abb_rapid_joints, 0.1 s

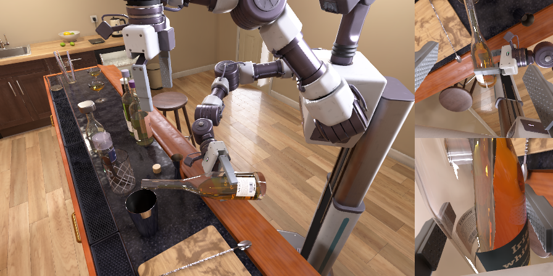R joints 85 -8 -106 80 -2 31 -24, 342 342 127, -51 83 -25, 30 -10 -95, 78. L joints 142 -3 146 54 -79 112 75, 500 365 423, 0 0 -100, 0 -100 0, 104. Torso joints 873. Camera 288 809 647, 19 -79 -59, -98 -22 -2
T_ROB_R: MoveAbsJ [84.9,-7.6,-106.2,80.5,-2.4,31.0,-24.1], vmax, fine, tool0;
T_ROB_R: g_MoveTo 78.3;
T_ROB_L: MoveAbsJ [142.5,-2.7,145.8,54.0,-79.2,112.4,74.6], vmax, fine, tool0;
T_ROB_L: g_MoveTo 104.0;
Set_torso [872.6];

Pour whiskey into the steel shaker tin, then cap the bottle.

T_ROB_R: MoveAbsJ [88.2,-6.2,-107.8,85.3,-0.2,24.2,-28.7], vmax, fine, tool0;
T_ROB_R: g_MoveTo 68.7;
T_ROB_L: MoveAbsJ [142.6,-2.8,145.8,54.2,-79.4,112.3,74.5], vmax, fine, tool0;
